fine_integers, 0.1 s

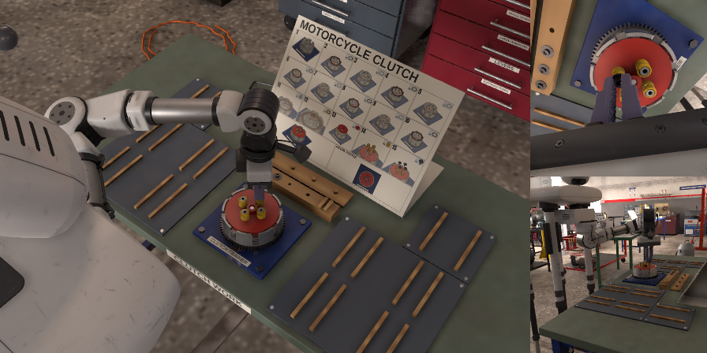R 622 -1 102, 0 0 -100, -77 -64 0, 9. Base. Camera 34 -474 1026, 51 40 -76, 62 -79 0
62216,-52,10167,-28455,13282,11,863,0,0,0

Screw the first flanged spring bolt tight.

62118,-73,10167,-28455,13282,11,2363,-2,-13,0
